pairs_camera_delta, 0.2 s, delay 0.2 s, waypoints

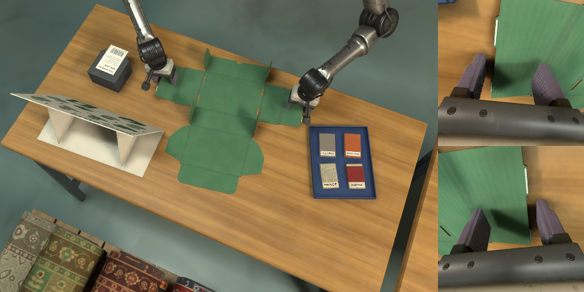R -204 -256 1663, 15 42 90, -96 -16 23, 65. L 292 -147 1610, -12 36 93, -96 -27 -2, 65. Base. Camera 1449, -1 -39 -92

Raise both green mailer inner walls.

R: position x=+9 y=+3 z=+1 grip=-1 | L: position x=-7 y=-1 z=+3 rotation rx=-0.2 ry=+0.4 rz=-0.2 | base forward=+0 left=+0 turn_left=+0.0
